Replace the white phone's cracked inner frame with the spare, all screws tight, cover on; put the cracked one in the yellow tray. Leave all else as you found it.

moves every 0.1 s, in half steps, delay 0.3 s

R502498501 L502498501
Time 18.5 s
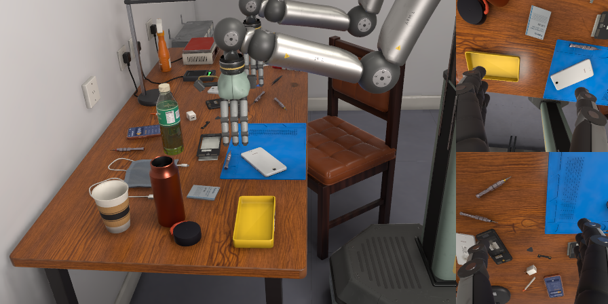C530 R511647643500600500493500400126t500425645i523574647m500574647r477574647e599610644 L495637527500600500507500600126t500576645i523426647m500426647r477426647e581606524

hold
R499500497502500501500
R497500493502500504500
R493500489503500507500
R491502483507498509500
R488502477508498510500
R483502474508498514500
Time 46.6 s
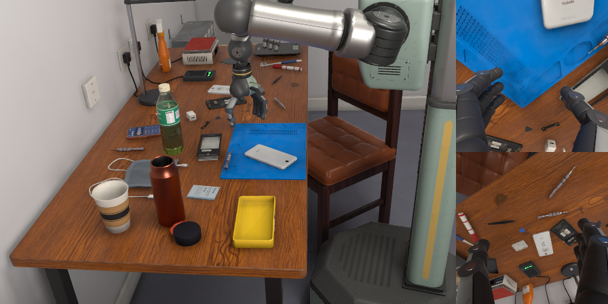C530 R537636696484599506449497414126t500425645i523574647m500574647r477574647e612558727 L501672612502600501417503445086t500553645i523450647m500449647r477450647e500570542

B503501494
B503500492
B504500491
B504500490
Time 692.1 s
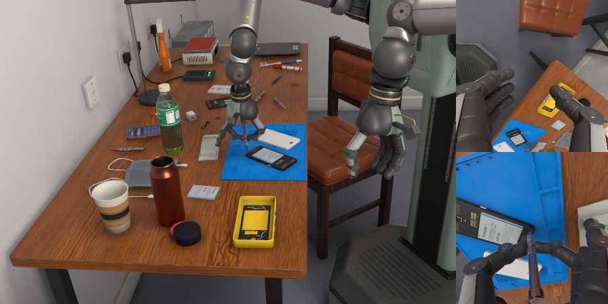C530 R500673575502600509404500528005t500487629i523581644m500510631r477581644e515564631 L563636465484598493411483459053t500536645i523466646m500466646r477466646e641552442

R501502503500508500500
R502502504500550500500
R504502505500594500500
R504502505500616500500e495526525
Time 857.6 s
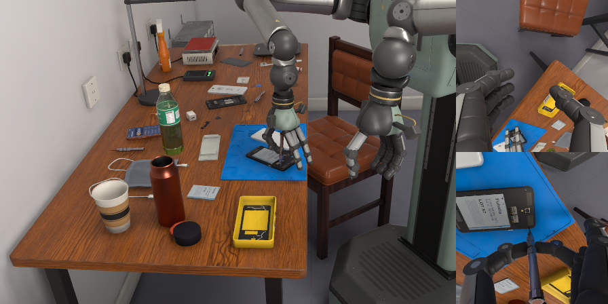C530 R524674552492599494556500417005t500487629i523581644m500510631r477581644e512576621 L563636465484598493411483459053t500536645i523466646m500466646r477466646e641552442

R497502505500620500500e507490472
R497502505500620500500e505496475
R497502505500612500500
R500502504500570500500
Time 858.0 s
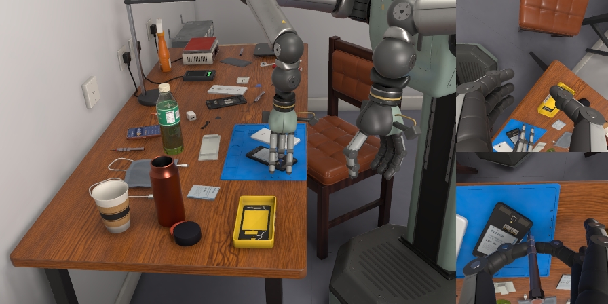C530 R523674552491600503461499408005t500487629i523581644m500510631r477581644e514570613 L563636464484598493411483459053t500536645i523466646m500466646r477466646e641552442

R502502504500528500500e499504497
hold
hold
R501494503
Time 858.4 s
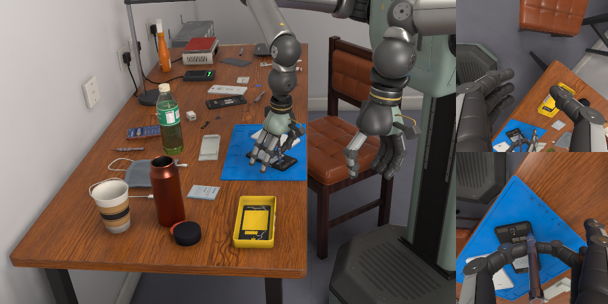C530 R523674552494600507420499441005t500487629i523581644m500510631r477581644e514571611 L563636464484598493411483459053t500536645i523466646m500466646r477466646e641552442

R501488503498492499500
R502488501498452499500
R504494500500406500500e505480503
R504498500500386500500
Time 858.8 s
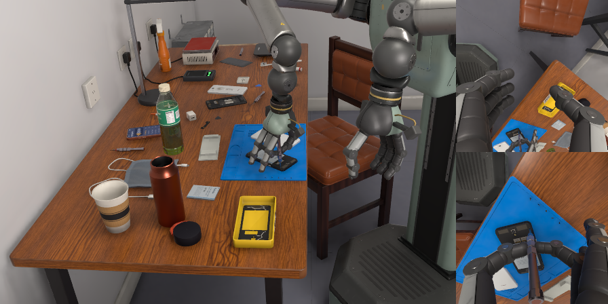C530 R523673552494600507421499439005t500487629i523581644m500510631r477581644e514570612 L563636464484598493411483458053t500536645i523466646m500466646r477466646e641552442

R506498501500382500500e505476512
R505498503500382500500
R502498504500382500500
R504498505500382500500e501486522
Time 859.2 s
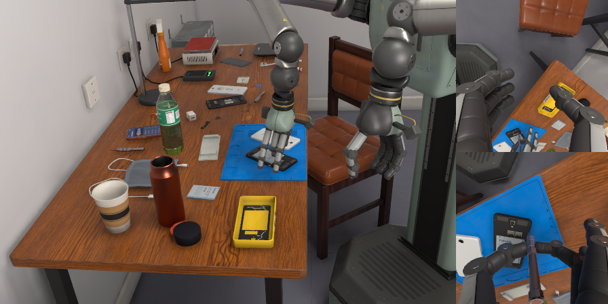C530 R523672552491600502475500403005t500487629i523581644m500510631r477581644e515566614 L563636464484598493411483458053t500536645i523466646m500466646r477466646e641552442

R504498505498382499500
R504498505498382499500e504484521
R504498505500380500500
R501498505499382502500
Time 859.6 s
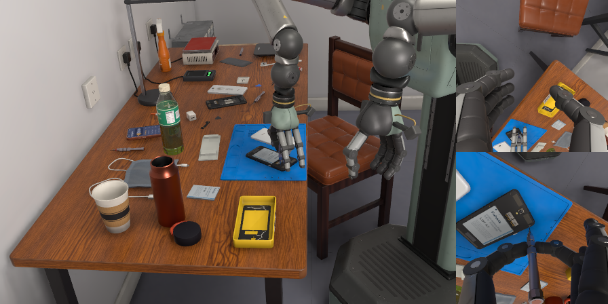C530 R524672552492600494560500420005t500487629i523581644m500510631r477581644e516562619 L563635464484598493411483459053t500536645i523466646m500466646r477466646e641552442

R501500505500382500500e504486505
R499500506500380500500
R499498506500380500500e510480487
R500498504498382499500
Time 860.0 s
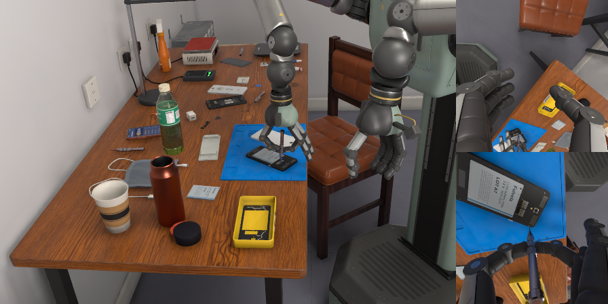C530 R525672552501600490600500507005t500487629i523581644m500510631r477581644e517559621 L563636465484598493411483459053t500536645i523466646m500466646r477466646e641552442

R500498504498382499500e513480470
R497498505499384502500e507488476
R496498502499386502500e496512484
R496500502500386500500e488530488
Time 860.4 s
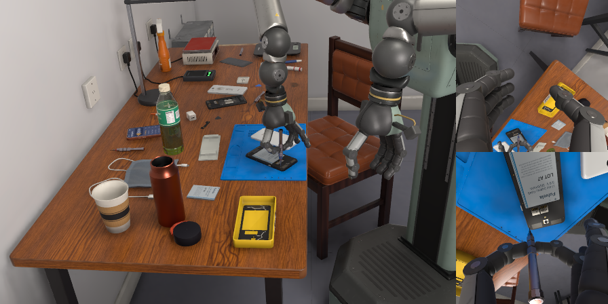C530 R525672553508600494557500582005t500487629i523581644m500510631r477581644e519554618 L563635465484598493411483459053t500536645i523466646m500466646r477466646e641552442

R499500502500382500500e490530485
R499498502500382500500e497516477
R498498499500382500500e503504472
R498498499500382500500
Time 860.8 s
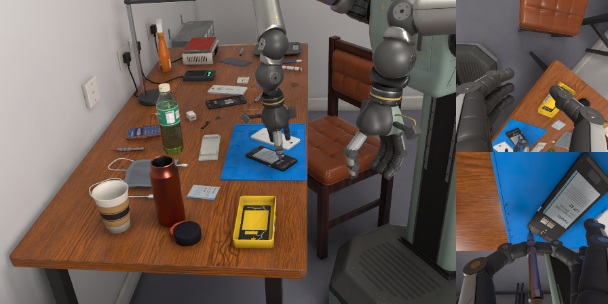C530 R524672554509600502474500597005t500487629i523581644m500510631r477581644e518558615 L563636465484598493411483459053t500536645i523466646m500466646r477466646e641552442

R498498499500382500500
R499498497500382500500
R501498498498388499500
R500498500498424499500
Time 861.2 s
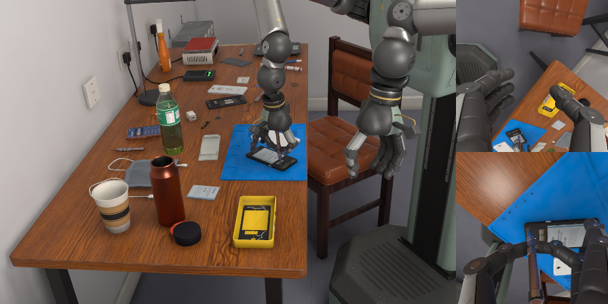C530 R523672553505600508414500550005t500487629i523581644m500510631r477581644e520556608 L563636464484598493411483459053t500536645i523466646m500466646r477466646e641552442

hold
hold
R501498503499500502500
hold
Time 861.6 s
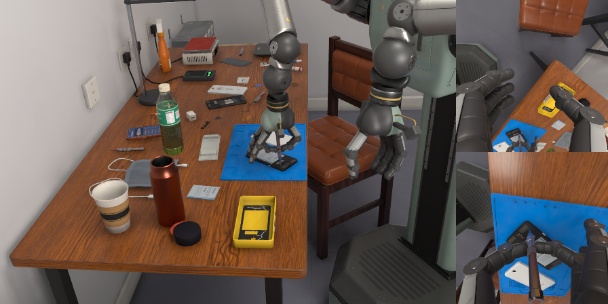C530 R523672553499600509401500486005t500487629i523581644m500510631r477581644e523552604 L563636464484598493411483458053t500536645i523466646m500466646r477466646e641552442

R501498503500500500500
hold
R501500503
R502508501
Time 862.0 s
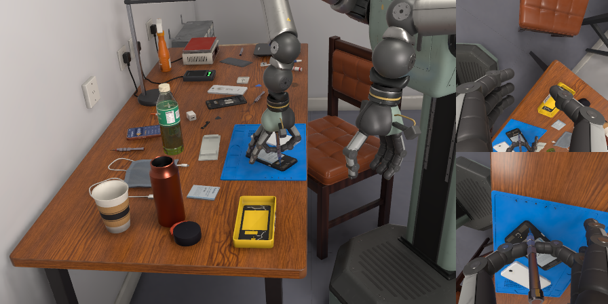C530 R523672553498600509401499486005t500487629i523581644m500510631r477581644e523552604 L563636464484598493411483458053t500536645i523466646m500466646r477466646e641552442

R502514501
R502510504
R502504504500506500500
R501502505500544500500
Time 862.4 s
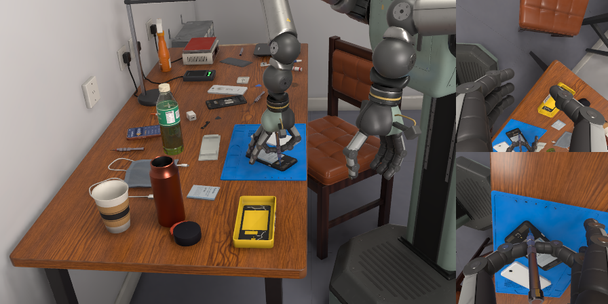C530 R523673553498600509401500486005t500487629i523581644m500510631r477581644e522553604 L563636464484598493411483459053t500536645i523466646m500466646r477466646e641552442

R501502505500590500500
R503504507500614500500e469550537
R505502508500620500500
R505502508500620500500
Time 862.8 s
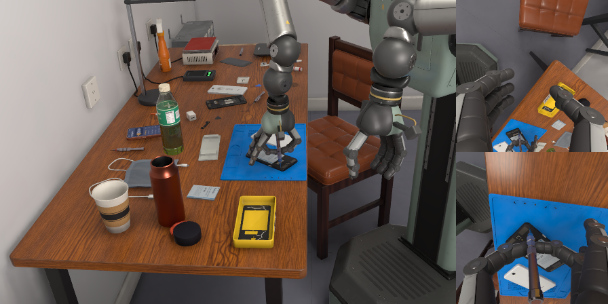C530 R523674553500600509400500509005t500487629i523581644m500510631r477581644e520556606 L563636464484598493411483458053t500536645i523466646m500466646r477466646e641552442

R506504506500620500500
R507504504500622500500
R507502504500620500500
R505502503500620500500e490530533
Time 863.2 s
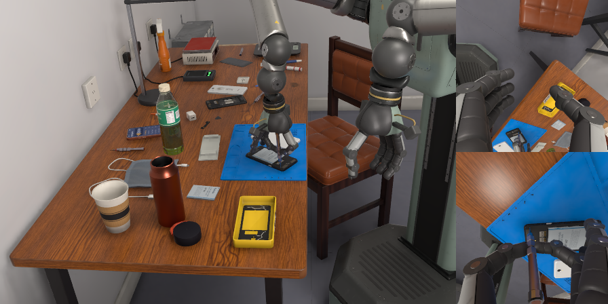C530 R523674553507600505444500583005t500487629i523581644m500510631r477581644e515565615 L563636465484598493411483459053t500536645i523466646m500466646r477466646e641552442

R506504501501618498500
R506504501501620498500
R506502501500618500500e495522520
R504504500500618500500e497510512
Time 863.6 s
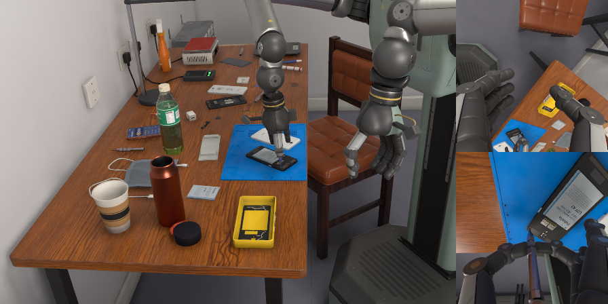C530 R524674553508600497529500596005t500487629i523581644m500510631r477581644e513571623 L563636465484598493411483459053t500536645i523466646m500466646r477466646e641552442

R505504499500618500500
R504502498500618500500
R501504498500618500500e498516492
R501504498500618500500
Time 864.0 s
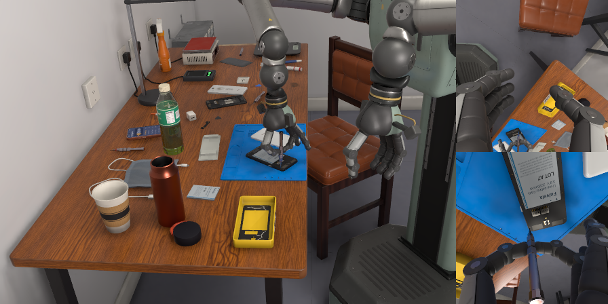C530 R525674553503600491592501539005t500487629i523581644m500510631r477581644e512575627 L563635465484598493411483459053t500536645i523466646m500466646r477466646e641552442

R500502500500620500500
R500502500500620500500e499512474
R498504499500620500500e503486467
R497504501500620500500e508472458
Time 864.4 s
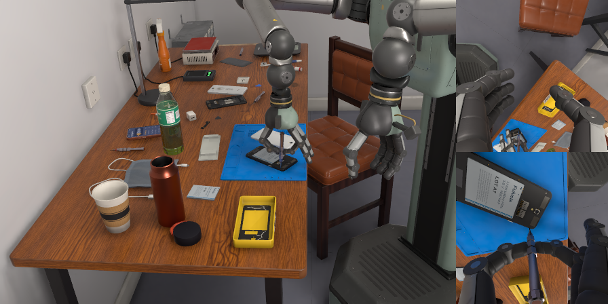C530 R525674552494599492583500444005t500487629i523581644m500510631r477581644e512578624 L563636465484598493411483459053t500536645i523466646m500466646r477466646e641552442

R498502503500622500500e511468458
R498502503500620500500e512470460
R498502503500620500500e508482470
R497502505500620500500
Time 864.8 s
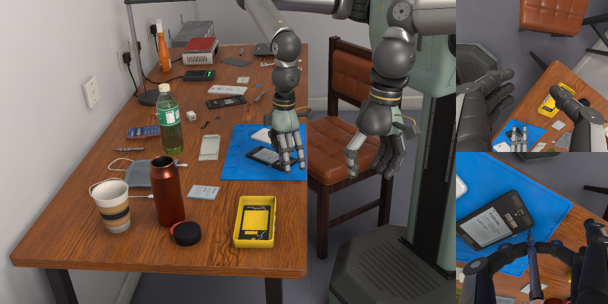C530 R524674552490599499509500400005t500487629i523581644m500510631r477581644e513573617 L563635464484598493411483459053t500536645i523466646m500466646r477466646e641552442

R497502505500618500500e503498483
R500502504500580500500
R501502503500534500500e502496492
R502502504
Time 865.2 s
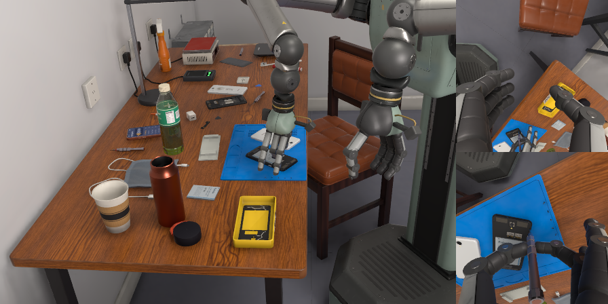C530 R523674552492600506436500423005t500487629i523581644m500510631r477581644e514571612 L563636464484598493411483459053t500536645i523466646m500466646r477466646e641552442

hold
hold
R501496503
R501488503500496500500
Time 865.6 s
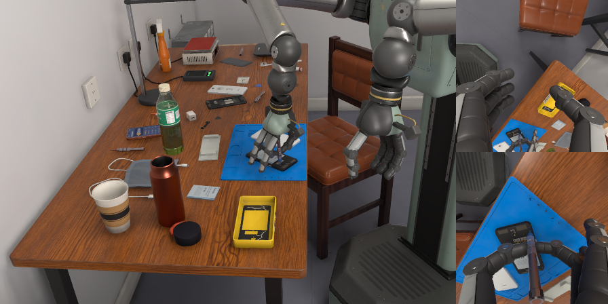C530 R523674552494600508419500441005t500487629i523581644m500510631r477581644e515570611 L563636464484598493411483459053t500536645i523466646m500466646r477466646e641552442

R503486502500460500500
R504492500498414499500e506476506
R503498502498388499500
R503498502500382500500
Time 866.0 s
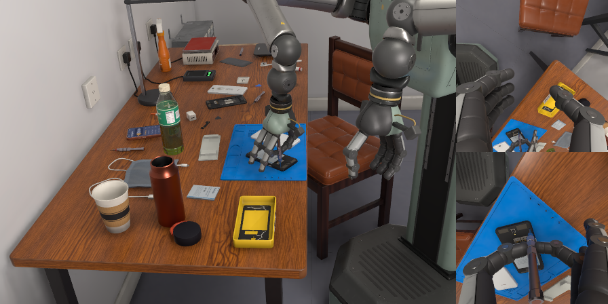C530 R523672552493600507427500432005t500487629i523581644m500510631r477581644e515568611 L563636464484598493411483458053t500536645i523466646m500466646r477466646e641552442

R503498502500382500500e503482514
R506498501500380500500
R505498503498382499500e502484520
R504500505498382499500
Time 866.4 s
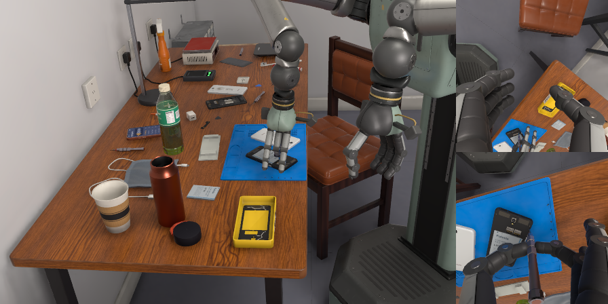C530 R524672552491600501493500400005t500487629i523581644m500510631r477581644e516563614 L563635464484598493411483459053t500536645i523466646m500466646r477466646e641552442

R504498505500380500500e502486520
R503500507500380500500
R501498505497382501500e506484513
R501498505498382499500
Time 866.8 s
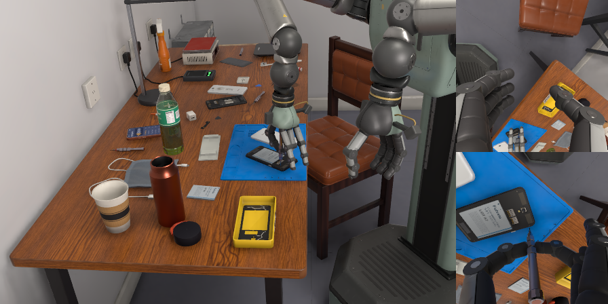C530 R525672552494600493573500432005t500487629i523581644m500510631r477581644e516560619 L563636464484598493411483459053t500536645i523466646m500466646r477466646e641552442

R501498505500380500500
R500498504500382500500e508484486
R499498506499380502500
R497498505497382501500
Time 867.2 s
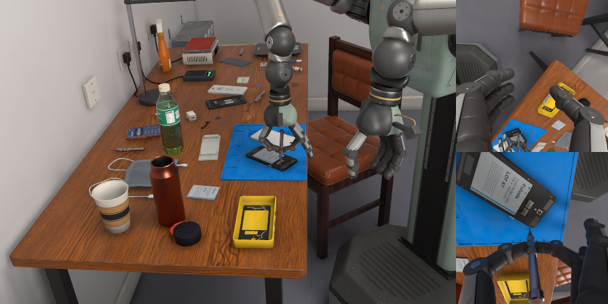C530 R525672553503600491597500524005t500487629i523581644m500510631r477581644e518557620 L563635465484598493411483458053t500536645i523466646m500466646r477466646e641552442

R498500503500384500500e503498479
R498498503500386500500e497512482
R498498503500384500500e491524488
R497498501500384500500e488530488
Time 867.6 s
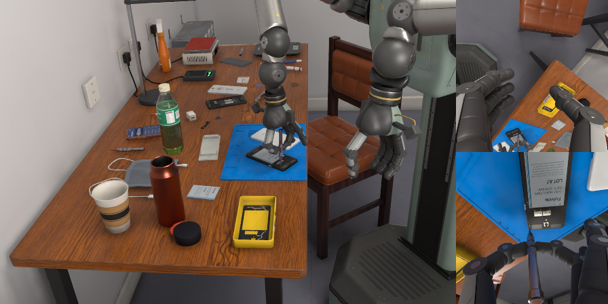C530 R524672553508600495552500586005t500487629i523581644m500510631r477581644e519554616 L563636464484598493411483459053t500536645i523466646m500466646r477466646e641552442

R497500501500382500500e492524482
R497500501500382500500
R498498499500380500500e507498469
R499498497498382499500
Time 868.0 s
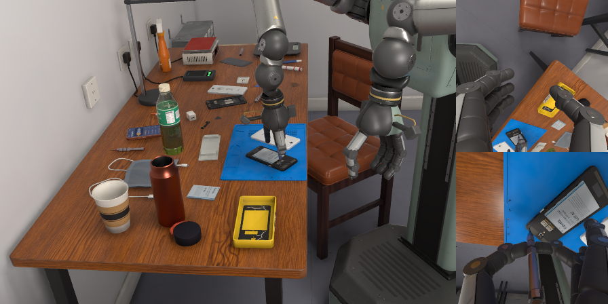C530 R524672554509600503468500595005t500487629i523581644m500510631r477581644e518558613 L563636464484598493411483459053t500536645i523466646m500466646r477466646e641552442

R500500500498382499500
R500498500499384502500
R500498500499416502500
R502498501500466500500
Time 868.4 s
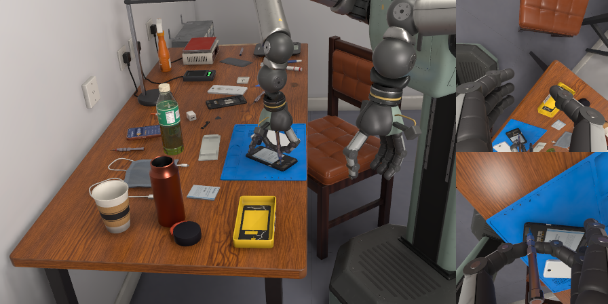C530 R523672553503600509403500524005t500487629i523581644m500510631r477581644e520556607 L563636464484598493411483459053t500536645i523466646m500466646r477466646e641552442

hold
R499498502500500500500
hold
hold
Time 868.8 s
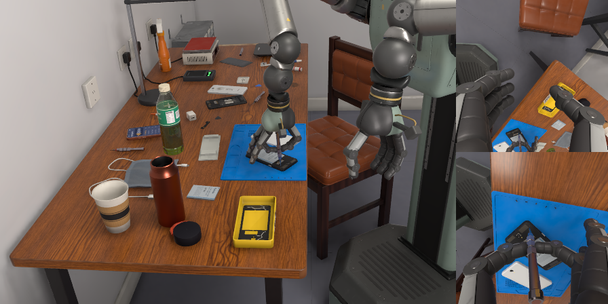C530 R523672553498600509401500486005t500487629i523581644m500510631r477581644e522553605 L563636464484598493411483458053t500536645i523466646m500466646r477466646e641552442

R501506503
R501514503
R501512503
R501504503
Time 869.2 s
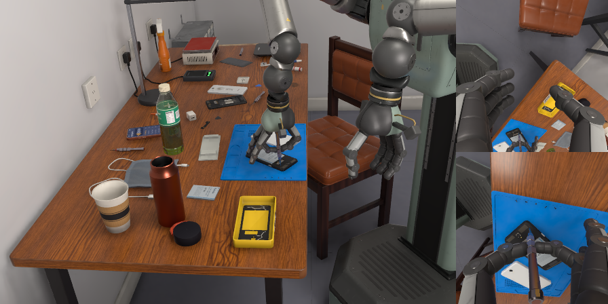C530 R523673553498600509401500486005t500487629i523581644m500510631r477581644e522553604 L563636464484598493411483459053t500536645i523466646m500466646r477466646e641552442

R501502505500534500500
R501502505500584500500
R501502505498612499500
R503502507500620500500
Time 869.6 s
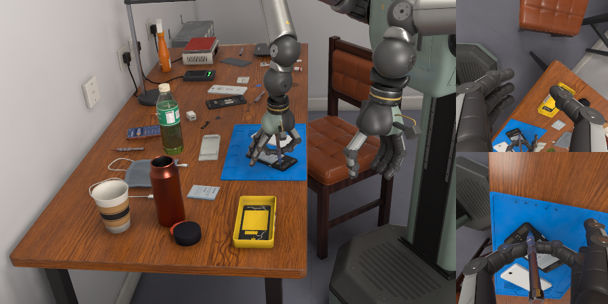C530 R523674553499600509401500489005t500487629i523581644m500510631r477581644e521555605 L563636464484598493411483459053t500536645i523466646m500466646r477466646e641552442

R505502508500620500500e481530535
R506502506500620500500
R507502504500622500500
R505502503500622500500
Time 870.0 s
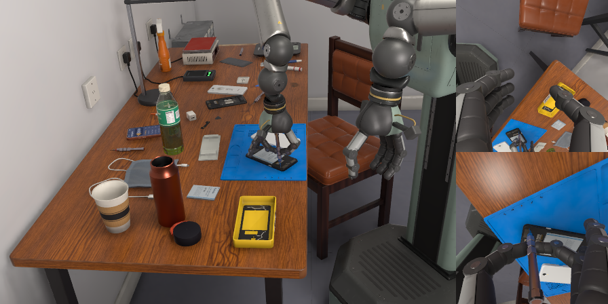C530 R523674553506600507424500564005t500487629i523581644m500510631r477581644e517561612 L563636465484598493411483459053t500536645i523466646m500466646r477466646e641552442

R505502503500620500500
R506504501500618500500e490528533
R506504501500620500500
R507502500501620498500
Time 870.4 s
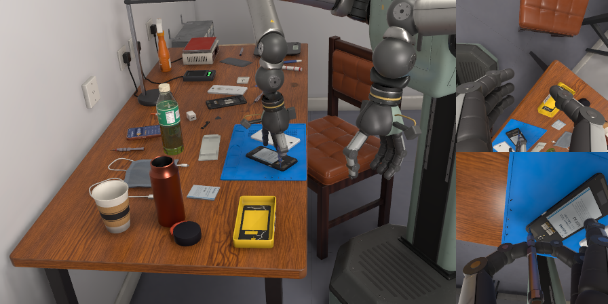C530 R524674554509600498514500599005t500487629i523581644m500510631r477581644e514569621 L563636465484598493411483459053t500536645i523466646m500466646r477466646e641552442

R505502499501622498500e494526515
R503504499500620500500
R504504498500620500500
R503502499500620500500e498520492
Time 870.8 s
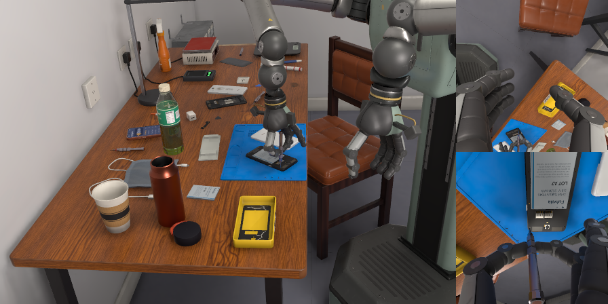C530 R525674553505600492585500552005t500487629i523581644m500510631r477581644e512574626 L563635465484598493411483459053t500536645i523466646m500466646r477466646e641552442

R501502498500620500500
R499502497500620500500e499512478
R499502497500620500500
R500504500500620500500e503492467
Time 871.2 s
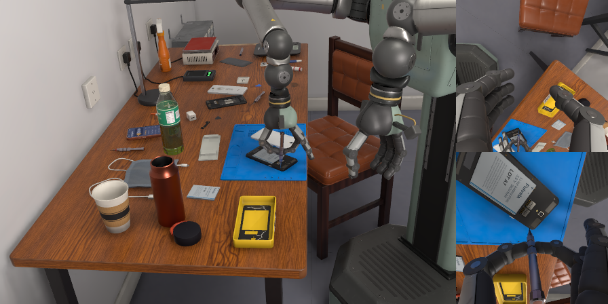C530 R525674552497600491597500477005t500487629i523581644m500510631r477581644e512577626 L563636465484598493411483459053t500536645i523466646m500466646r477466646e641552442

R500502500500620500500e508466463
R497502501500620500500e512462456
R497502501500622500500e509474466
R496502502500620500500e509478468
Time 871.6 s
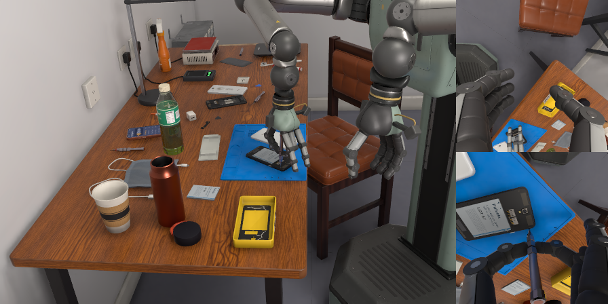C530 R524674552491600496543500410005t500487629i523581644m500510631r477581644e512575619 L563636465484598493411483459053t500536645i523466646m500466646r477466646e641552442

R497502505500622500500e506488478
R497502505500618500500
R500502504500584500500
R501502503499538502500
